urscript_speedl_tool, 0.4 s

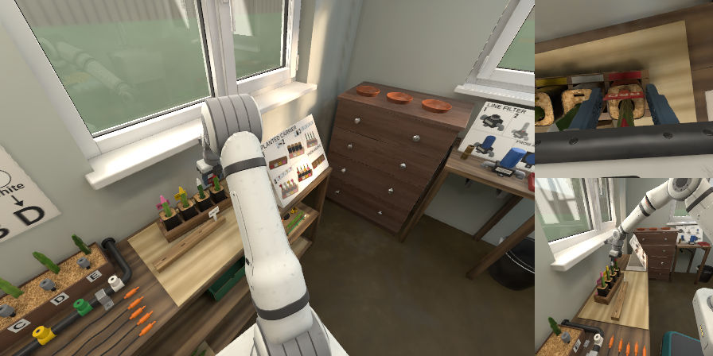R -228 585 703, -19 96 20, 74 1 67, 54. Camera 730, 0 64 77, 100 0 0

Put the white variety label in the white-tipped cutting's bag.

speedl(in_tool([-0.023, -0.012, -0.114, 0.01, 0.00, -0.02]), a=5)
rq_move(111)
